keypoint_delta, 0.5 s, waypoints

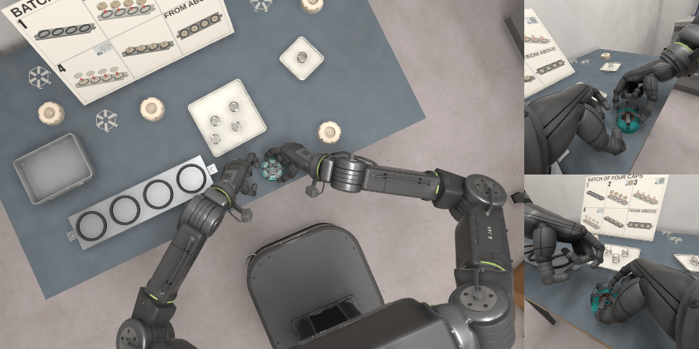R 42 1110 76, -56 76 -32, -50 0 87, 33, tips 12 7 105, 13 69 105, 6 37 55, -8 34 50, -18 33 45. L 2 1083 54, 53 85 -4, -7 0 -100, 22, tips 13 -15 90, 14 -63 91, 5 -37 62, -8 -34 56, -18 -33 50. Base. Camera 1149, 1 100 5, 100 -1 0

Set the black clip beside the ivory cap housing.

R567470539494500512508500487t500513499i501487498m500501498r500501498l500501499 L500500500500500500500500500t500500500i500500500m500500500r500500500l500500500 B500500500
